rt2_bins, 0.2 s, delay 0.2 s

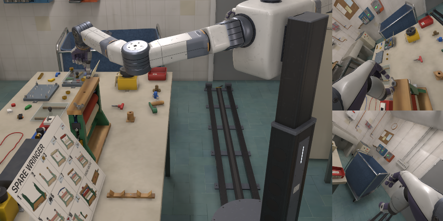R 574 -440 334, 49 -4 -87, 87 -8 50, 52, tips 15 13 124, 24 80 125, 7 80 125, -10 40 66, -22 39 59. L 623 493 294, 1 0 -100, -94 34 0, 14, tips 15 -26 125, 15 -68 126, 7 -43 74, -10 -40 66, -22 -39 59. Base. Camera -774 1296 882, 66 -60 -45, -68 -74 -2

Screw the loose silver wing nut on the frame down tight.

0 128 128 128 128 128 128 118 128 128 128 128 128 128 128 128 128 128 128 128 128 128 128 128 127 129 128 128 134 218 128 128 128 128 128 128 128 128 128 128 128 128 128 128 128 128 128 128
